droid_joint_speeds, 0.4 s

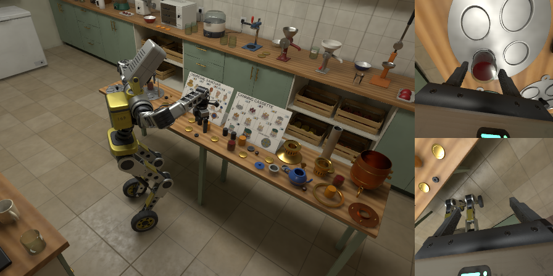R joints -6 122 24 115 125 -89 34, 335 -323 299, 0 0 -100, 0 -100 0, 110. L joints 110 94 -120 60 -86 81 -120, 274 697 74, 0 0 -100, -100 -8 0, 68. Torso joints 325. Base. Camera -154 -1444 1195, 33 70 -63, 92 -40 5

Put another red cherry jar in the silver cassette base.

[0.00, 0.00, 0.00, 0.00, 0.00, 0.00, 0.00, 0.00, 0.20, -0.01, 0.64, 0.08, -0.42, 0.72, 0.03, 0.35, 0.000, 0.000, 0.000, 0.000]
